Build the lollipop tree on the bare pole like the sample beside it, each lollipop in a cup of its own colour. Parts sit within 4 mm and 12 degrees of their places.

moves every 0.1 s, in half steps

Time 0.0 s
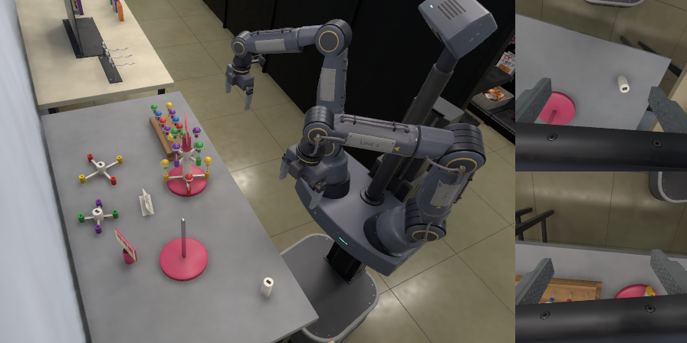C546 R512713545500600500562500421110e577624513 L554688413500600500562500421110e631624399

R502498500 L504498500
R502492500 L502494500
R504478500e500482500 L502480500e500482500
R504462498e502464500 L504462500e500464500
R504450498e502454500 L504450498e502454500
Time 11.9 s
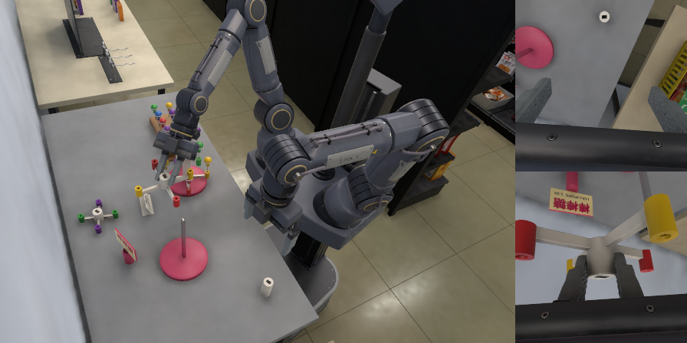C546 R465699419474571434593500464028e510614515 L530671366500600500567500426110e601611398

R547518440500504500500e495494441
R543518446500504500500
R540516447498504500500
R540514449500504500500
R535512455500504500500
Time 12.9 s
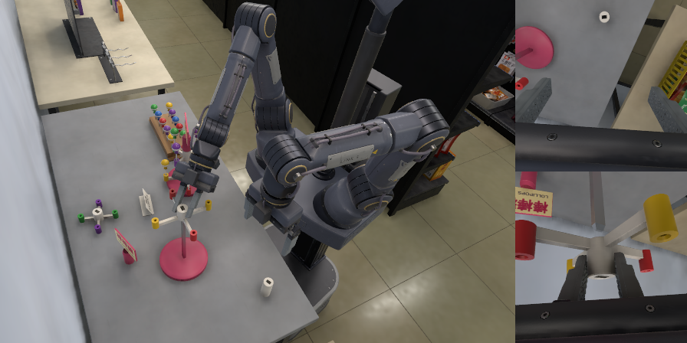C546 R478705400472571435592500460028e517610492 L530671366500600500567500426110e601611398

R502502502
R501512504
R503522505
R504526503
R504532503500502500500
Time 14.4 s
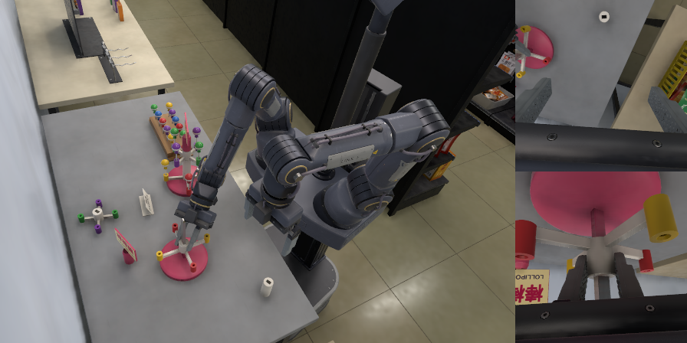C546 R478747400471571436591500459028e517633445 L530671366500600500567500426110e601611398

R502552502e492550456
R501534504e496534471
R502514502e498516488
Re498504498
hold
hold
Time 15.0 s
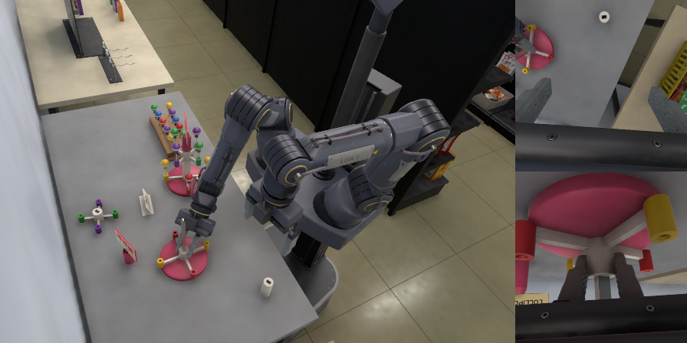C546 R478757400471571435591500459028e516640438 L530671366500600500567500426110e602611398

R502500502500500500517
hold
hold
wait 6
R500498502
hold
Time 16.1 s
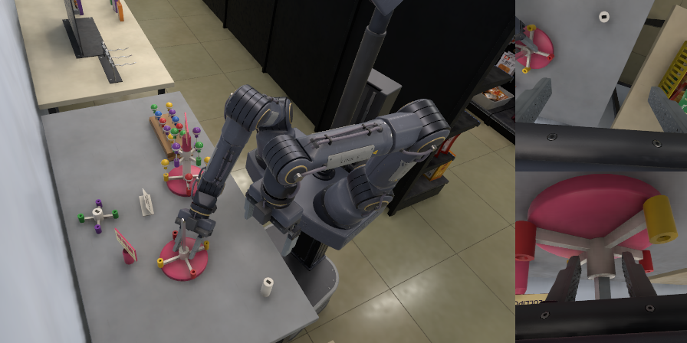C546 R478757400471571435591500459045e516640438 L530671366500600500567500426110e601611398

hold
R501496504 L506498501
R509478520 L528498488
R516456539 L557500472
R523432550500502500500 L581500460
R523422552500506500500e535426566 L588498455
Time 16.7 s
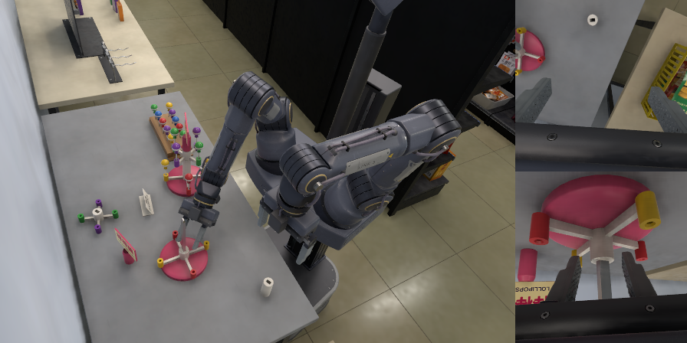C546 R481749407471571436591500458045e518632445 L540672361500600500567500426110e609611399

R515444535e547454535 L561498469
R504480513e552496488
R498500502e556518462 L500500500
Re559524456
Re561530457
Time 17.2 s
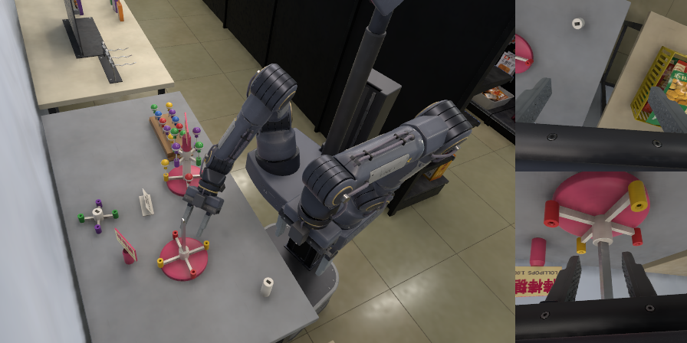C546 R483742411470571436590500457045e532629444 L547672356500600500567500426110e613611399

Re561534459
Re565542457
Re563548459
Re563554459
Re565560459
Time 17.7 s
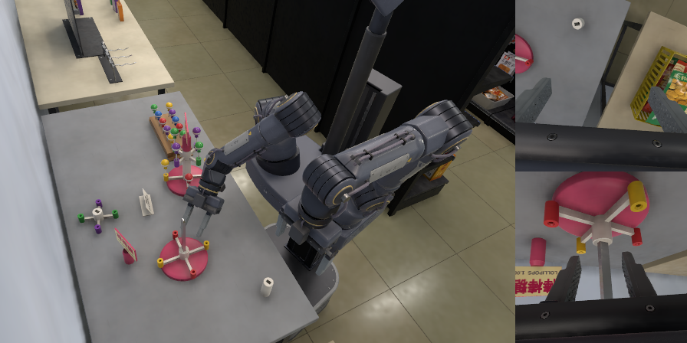C546 R483742411470571436590500457045e548640433 L548671356500600500567500426110e613611399

Re562566463
R500492502500502500508e558560474 L508498499
R501454506500512500500e562500515 L541498480
R507416505500524500500e574438562 L581498460
R520412485498534500500e584422587 L602498451
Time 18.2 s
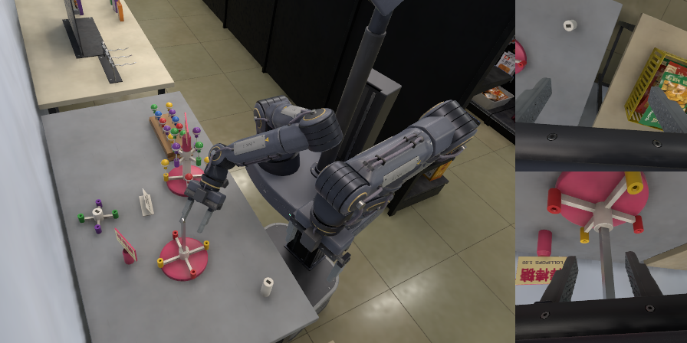C546 R483733412464571440586500449053e565644434 L556672352500600500567500426110e618611400

R533436456500538500500e581436591 L603498447
R547464432502538500500e557450581 L599498446
R557480418500538502500e512442569 L597498448
R567496419500538502500e463440547 L583498456
R571504428500538500500e439456517 L561498469
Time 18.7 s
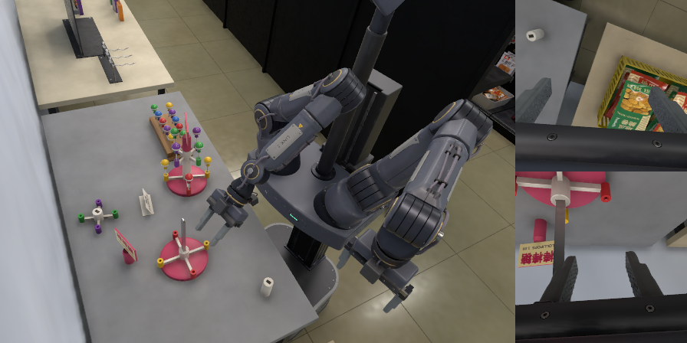C546 R494724396447571453567500425053e573628453 L580672338500600500567500426110e625611402

R580512439500538500500e461488492 L533498485
R588520451498538502500e496518475
R598532468500536500500e525538467
R602538479500536500500e540548465
R603542487500536500500e545556466
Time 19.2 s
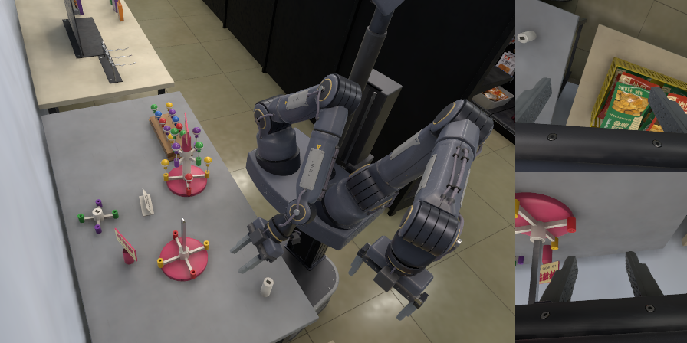C546 R518730381435571473538500407053e573633448 L586671335500600500567500426110e626611402

R600542495500534500500
R602542497500532500500
R600542497500532500500
R585536497500528498500
R567528498500522498500
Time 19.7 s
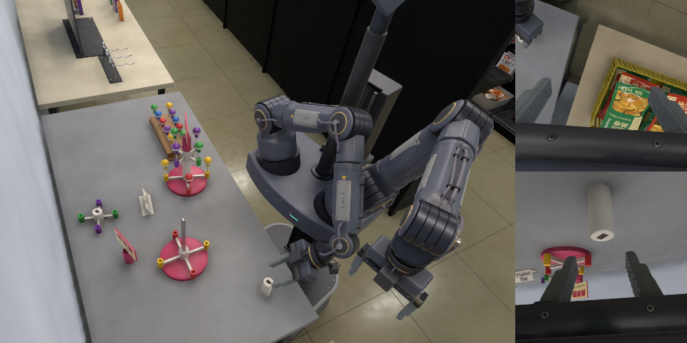C546 R546742378429571496506500400053e584649440 L586672335500600500567500426110e626611402

R535514499500512500500
R512504502
hold
hold
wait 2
L499498504
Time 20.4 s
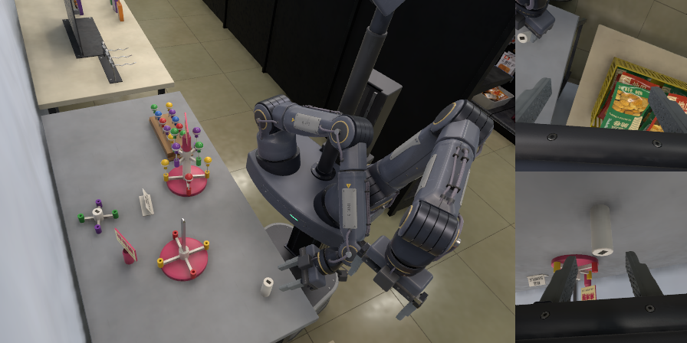C546 R551744378429571500500500400053e585653439 L585672335500600500567500426110e626611402

L499498506
hold
hold
hold
R488522500
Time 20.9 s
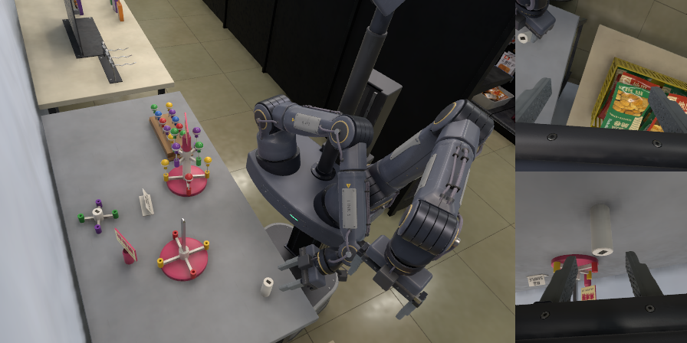C546 R551744378429571500501500400053e585653439 L585672335500600500567500426110e626611402

R476544500
R467554501
R468548499
R469540501 L499498504
R473530502
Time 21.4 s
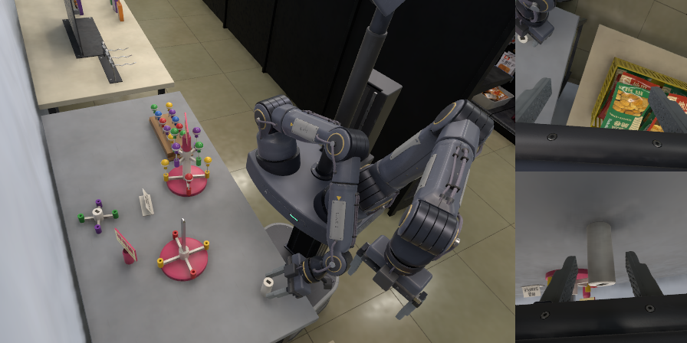C546 R543756378429571500500500400053e584660434 L585672335500600500567500426110e626611402

R484516502
hold
hold
R501498504500500500471
hold
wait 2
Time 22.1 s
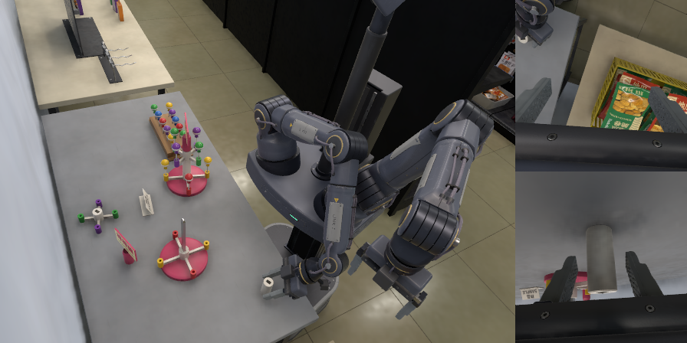C546 R541758378429571500500500400053e583661433 L585672335500600500567500426110e626611402

R500498502
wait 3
R500498502500500500494
hold
hold
R495472505
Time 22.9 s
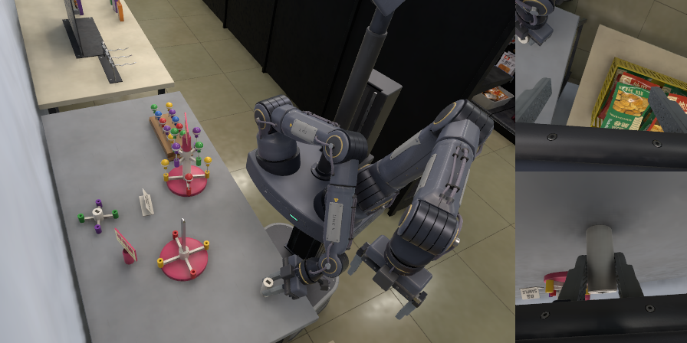C546 R541758378429571500500500400028e583661433 L585672335500600500567500426110e626611402

R489444508498502500500
R472420514498506500500
R455412519500510500500
R444408522500512500500
R442412526502512500500
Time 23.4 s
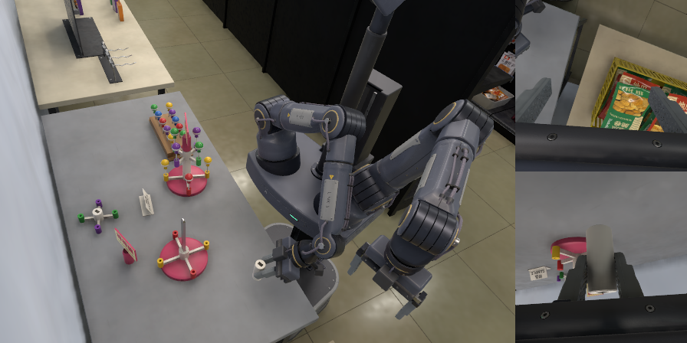C546 R531737382430571504493500400028e578646438 L585672335500600500567500426110e626611402

R439410527500514500500
R439412527500514500500
R440414525500512502500
R440412525500512502500
R442414526500514500500
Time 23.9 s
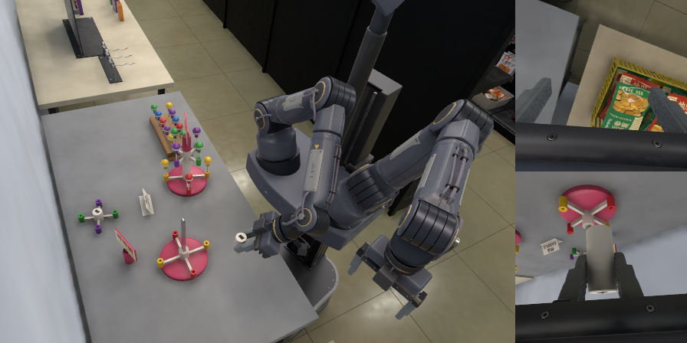C546 R515714388431571512482500402028e568632446 L585672335500600500567500426110e626611402

R435414529500514500500
R429424530500512500500
R425434531500512502500
R416448536502514502500
R410466537500514500500
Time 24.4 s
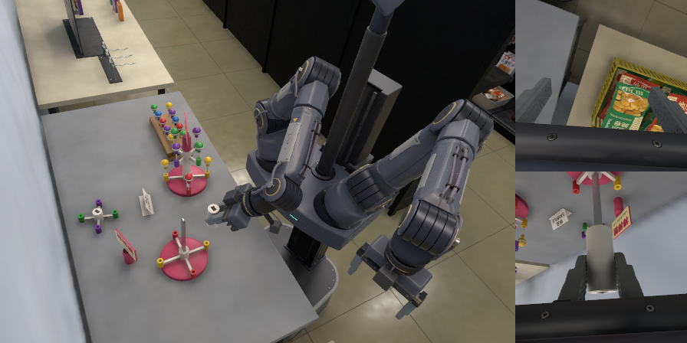C546 R495697396433571521470500405028e557623452 L585672335500600500567500426110e626611402

R405488538500514500500
R407506539500514500500
R433524528500512502500
R459534520500508502500
R482524509500504500500
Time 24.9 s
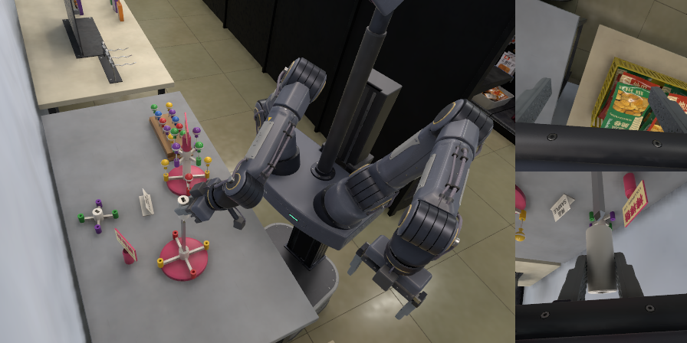C546 R477701403435571528460500408028e548624449 L585672335500600500567500426110e626611402

R495508505
hold
hold
hold
hold
R502510500500500502500
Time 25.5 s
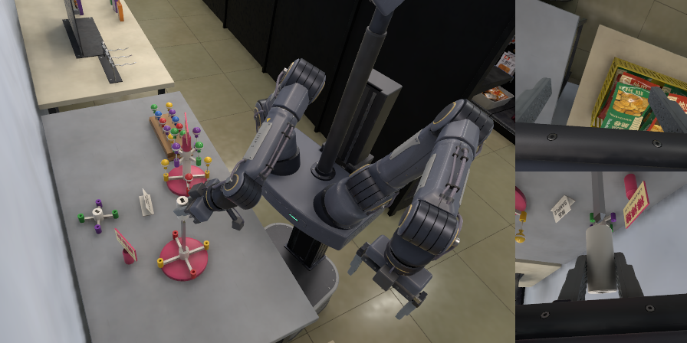C546 R477702403436571528460500408028e547624449 L585672335500600500567500426110e626611402

R502522498
R502528498e496512485
R500530502
R499546504
R499562504
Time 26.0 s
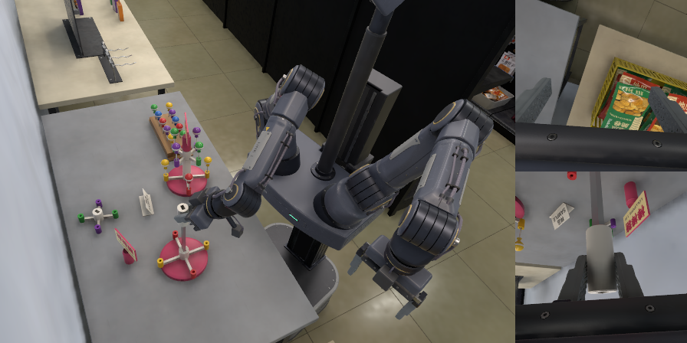C546 R477710403435570528460500408028e547627445 L585672335500600500567500426110e626611402

R500576502
R500582502
R500584502
R499582504
R500578502
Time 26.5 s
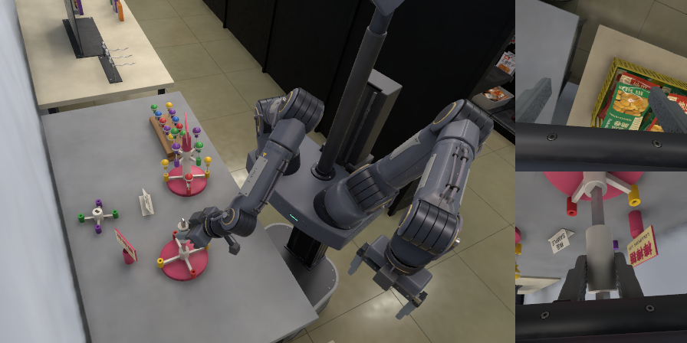C546 R477731403435570529460500408028e548638435 L585672335500600500567500426110e626611402

R500572502
R500554502
R500534502
R502516502
hold
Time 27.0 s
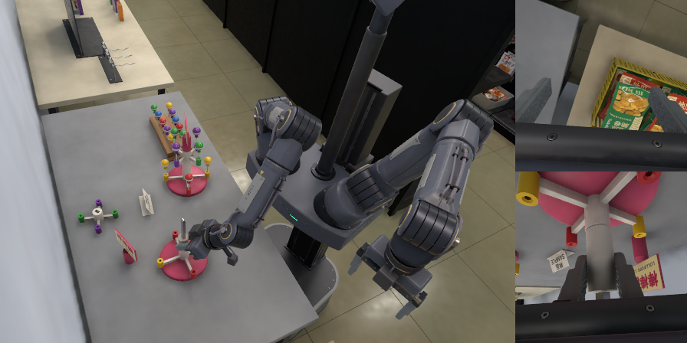C546 R477744403435570529460500408028e548646429 L585672335500600500567500426110e626611402

hold
R499502504498500500517
hold
hold
hold
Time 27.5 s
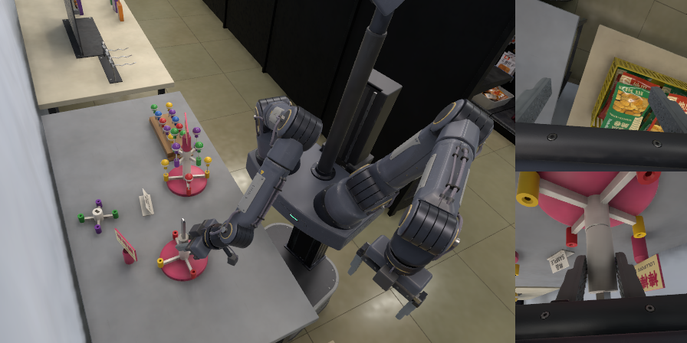C546 R477744403435571528460499408038e548646430 L585672335500600500567500426110e626611402

R500500502
hold
R502496502500500500500
hold
hold
R517480494
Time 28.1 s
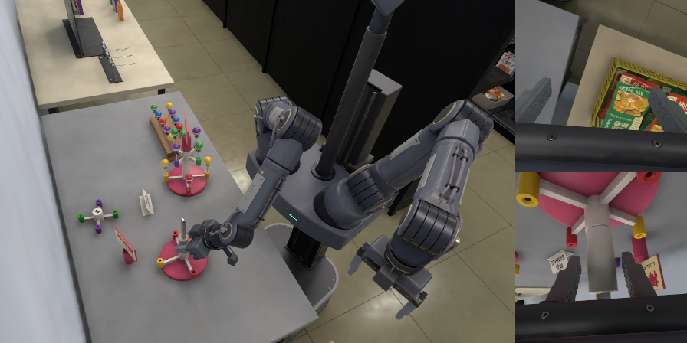C546 R477744403435571528460500408045e548646429 L585672335500600500567500426110e626611402

R532458489
R532436491498500498500
R514422498497500493497
R487410508497498491500
R467404517496498489500
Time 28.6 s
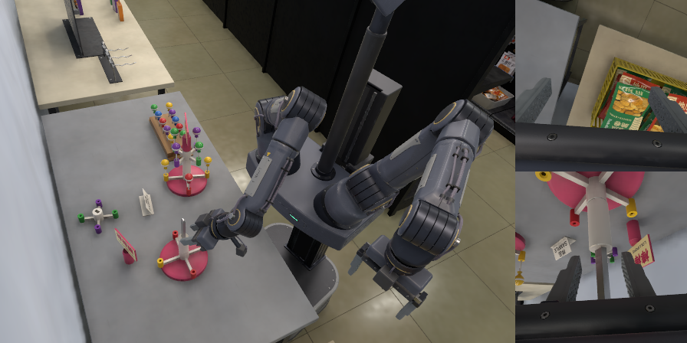C546 R481727401437573526461499408042e548634438 L585672335500600500567500426110e626611402

R458406526496498487500
R453408531494498487500
R453416544494498487500
R453428558494496487500
R454444576496496485500
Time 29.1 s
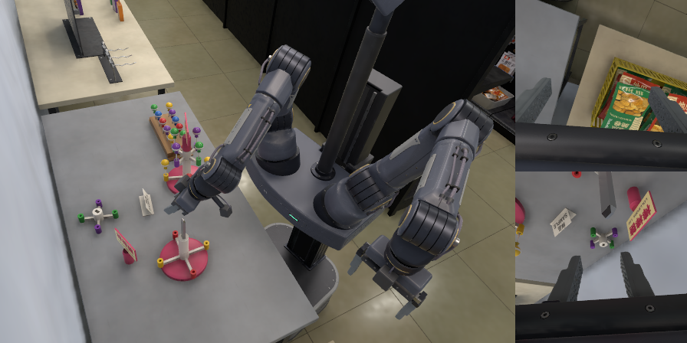C546 R469704411446582521463499407042e537618457 L585672335500600500567500426110e626611402

R458460589496498485500
R463476598496498487500
R466490602494498487500
R468498604496498487500
R470500603496498487500
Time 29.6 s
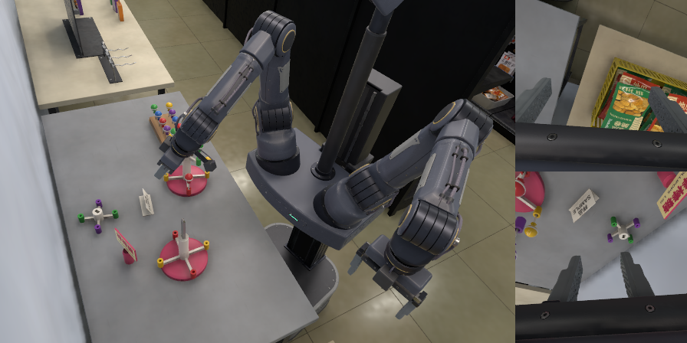C546 R460699435457589515466499406042e528610481 L585672335500600500567500426110e626611402

R472500607496498487500
R472500605496496487500
R470500607496498487500
R470500605496498487500
R470500605498498488500
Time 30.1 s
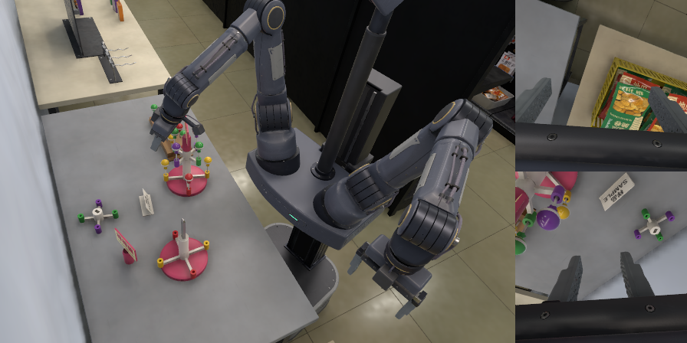C546 R452699463467594510468499405042e522609505 L585671336500600500567500426110e626611402

R472500607498496488500
R472502607496498487500
R474504605496498487500
R479514602496498487500
R485526601496496487500
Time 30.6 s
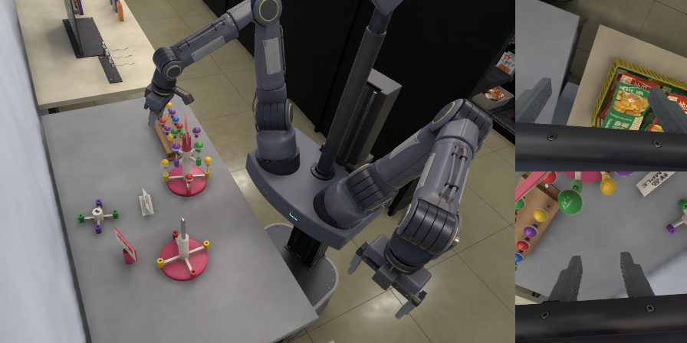C546 R445701490479597506470499405042e522610518 L585671336500600500567500426110e626611402

R496546594496496485500
R506562584498496486500
R516576571498496486500
R524586558496496485500
R529592549496498487500
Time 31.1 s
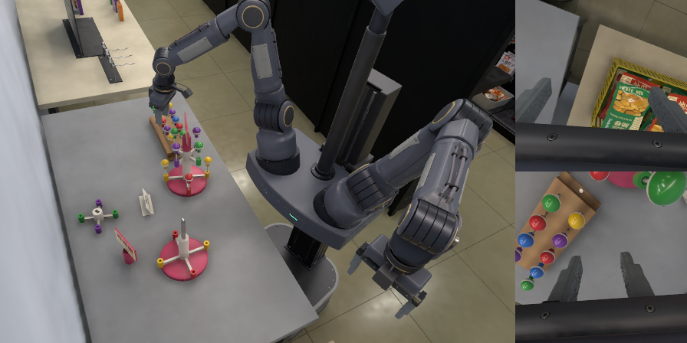C546 R447719511492600502473500404042e513612509 L585671336500600500567500426110e626611402

R530590543498498488500
R527576536498496490500
R522556528499498494500
R514528514498500498500
hold
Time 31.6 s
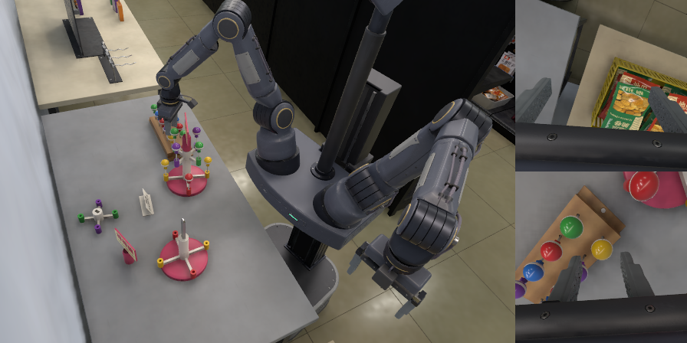C546 R453736519500600500475500403042e501617505 L585671336500600500567500426110e626611402

R502500500
hold
R500502500
R500524500502498498500
R500546498
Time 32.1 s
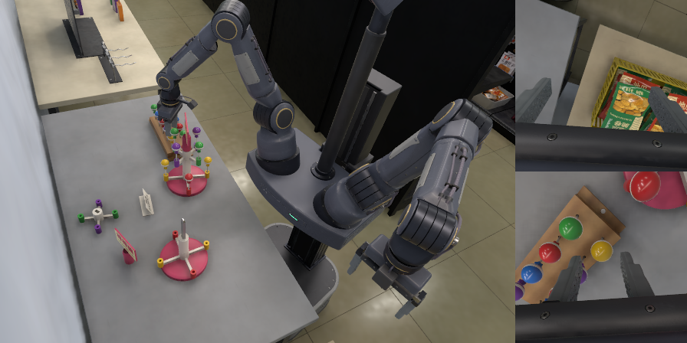C546 R453738519500600500475500403042e499618504 L585671336500600500567500426110e626611402

R500552500
R500542500
R502524500
hold
hold
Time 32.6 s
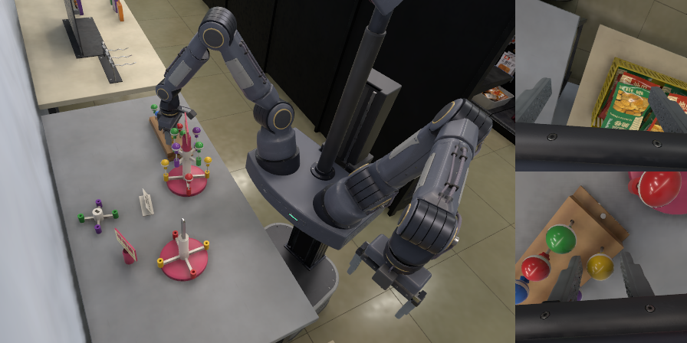C546 R453747518501600501476501403042e492623502 L585671336500600500567500426110e626611402

R502498502500500500481
hold
hold
hold
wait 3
R500498500500500502495
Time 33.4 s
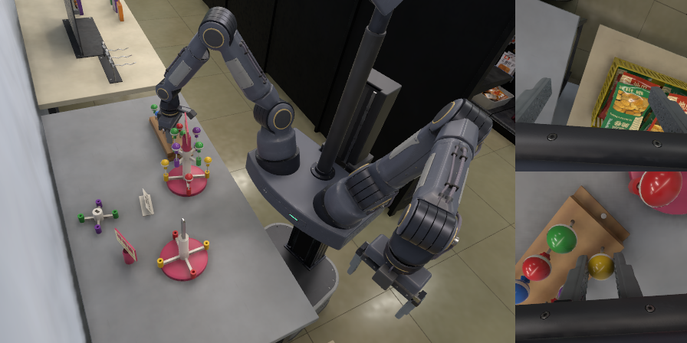C546 R453747519501600501476501403027e492623502 L585671336500600500567500426110e626611402

hold
hold
R502472500
R502440498
R501414494
